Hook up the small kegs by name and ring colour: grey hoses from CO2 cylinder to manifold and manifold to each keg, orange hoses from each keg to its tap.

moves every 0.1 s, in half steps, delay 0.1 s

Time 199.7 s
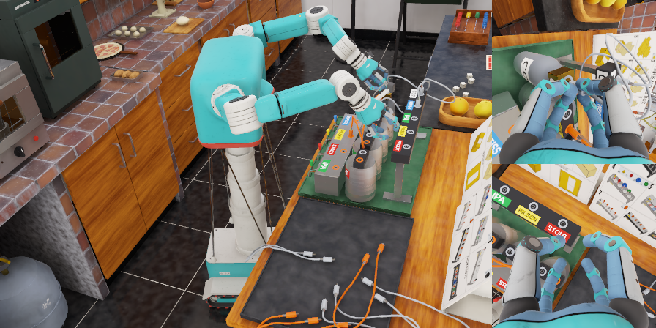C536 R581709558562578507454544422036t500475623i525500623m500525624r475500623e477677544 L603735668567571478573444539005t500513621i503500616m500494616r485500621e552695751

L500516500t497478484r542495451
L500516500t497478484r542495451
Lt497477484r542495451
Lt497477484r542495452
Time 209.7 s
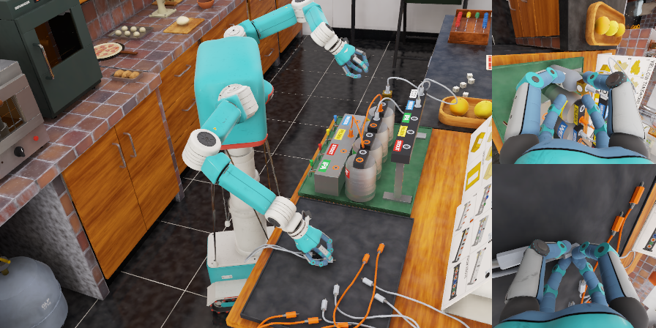C536 R528778499559580489541458419006t500486622i505500616m500505616r486500622e444701541 L586727690568572488568444548036t500525623i525500623m500475623r475500623e540687768

Ri470500470
Rr541500456
hold
Ri470500469
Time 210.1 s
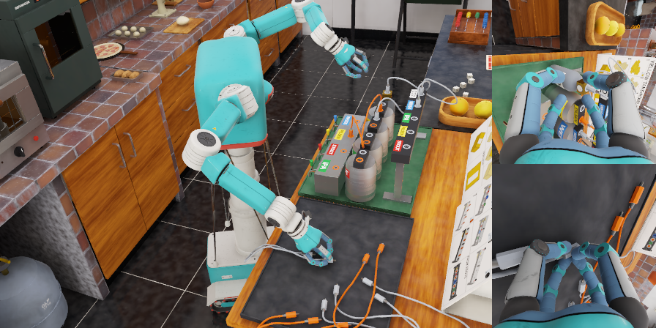C536 R528778499559580488541458419005t500486622i505500616m500505616r486500622e444701541 L586727690568572488568444548036t500525623i525500623m500475623r475500623e540687768

hold
hold
R490478502
R488452508503502500500
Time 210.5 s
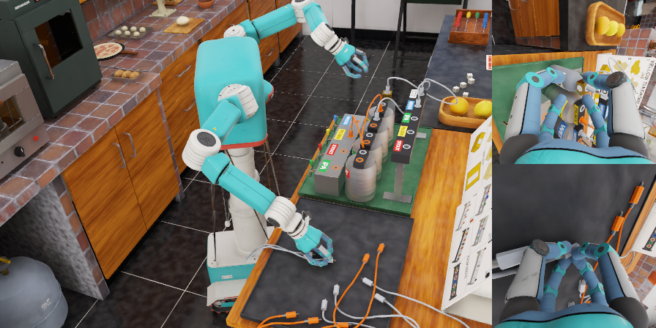C536 R528778500559580489541458419005t500486622i505500616m500505616r486500622e444701541 L586727690568572488568444548036t500525623i525500623m500475623r475500623e540687768

R504432522511512497500t500529475i472500472m500470470r539500460
R526426537521524494500t500525481i477500481m500475479r535499470
R548436548531534492500t500523483i480500484m500478482r532499473e511462502
R561448554536538492500r532499473e524468497
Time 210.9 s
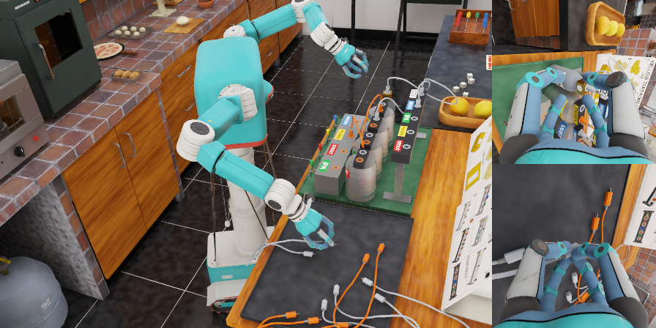C536 R533762507560579490526469408006t500486622i505500616m500505616r486500622e442692543 L586727690568572488568444548036t500525623i525500623m500475623r475500623e540687768

R562452557539540492500r533499473e528472495
R557454556539542492500
R553456555539542492500
R550458555541542493500
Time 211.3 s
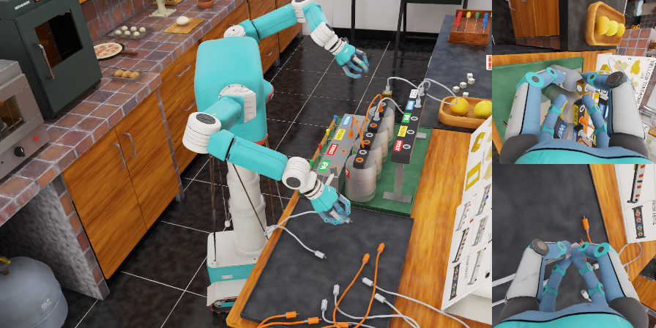C536 R546752519562578494495497400006t500486622i505500616m500505616r486500622e448686543 L586727690568572488568444548036t500525623i525500623m500475623r475500623e540687768

R549458557541540493500 L499498501
R544458555541540493500
R539460556541540493500
R534460555541540496500
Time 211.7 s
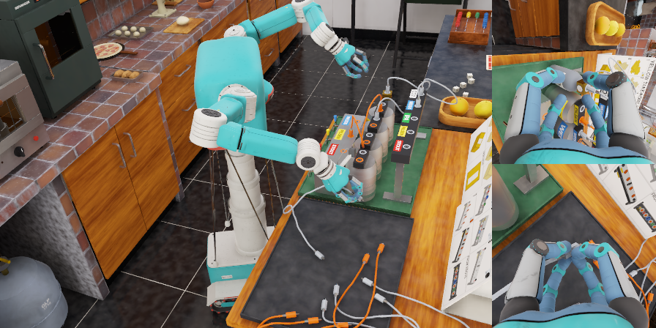C536 R555745530565576498469524408006t500486622i505500616m500505616r486500622e452684542 L586727690568572488568444548036t500525623i525500623m500475623r475500623e540687769

R530462553542540497500r533499473
R527458554541540496500r533499473
R524440554540538498500r533499473e508502497
R520422553541538499500r533499473
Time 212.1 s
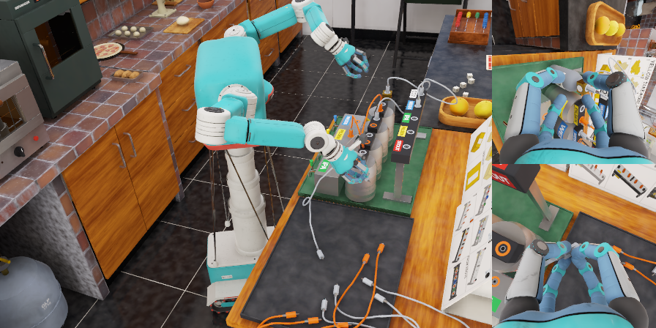C536 R562734543567575502444552436006t500486622i505500616m500505616r486500622e456682542 L586727690568572488568444548036t500525623i525500623m500475623r475500623e540687769

R516418551542538497500r533499473
R512426553542538497500r533498473
R509446553543538500500r533498473
R506468553544538502500r533498473
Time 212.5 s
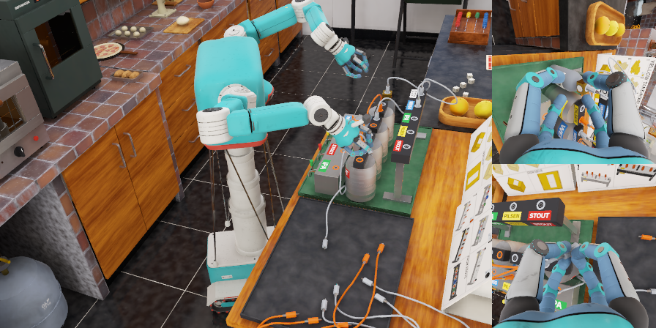C536 R565719554569573506432566468006t500486622i505500616m500505616r486500622e457682542 L586727690568572488568444548036t500525623i525500623m500475623r475500623e540687769

R503484554544538502500r533498473
R499492552543538500500r533498473
R493494553543536500500r533498473
R490496553544536502500r533498473
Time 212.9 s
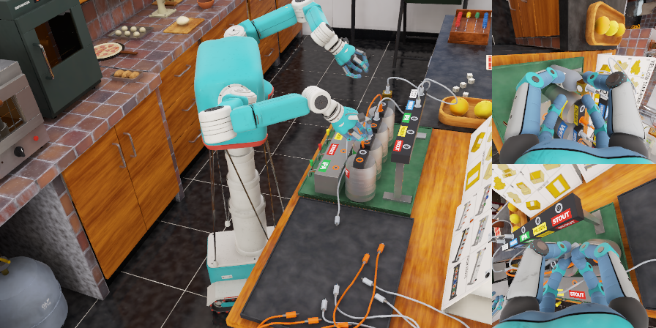C536 R566716567570570510429569516006t500486622i505500616m500505616r486500622e459681542 L586727690568572488568444548036t500525623i525500623m500475623r475500623e540687769

R486500552544536504500r533498473
R487506550544534504500r533498473
R494532540534528504500r533498473e508506497
R500558530523518501500r533498473
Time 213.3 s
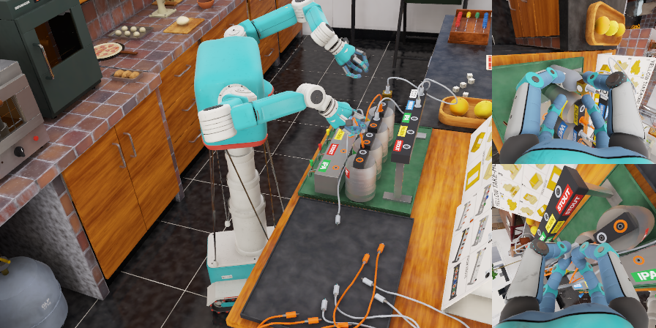C536 R564720577571569513436557552006t500486622i505500616m500505616r486500622e460681542 L586727690568572488568444548036t500525623i525500623m500475623r475500623e540687769

R504560517513508501500r533498473
R505546507r533498473
R501524501r533498473
Rr533498473
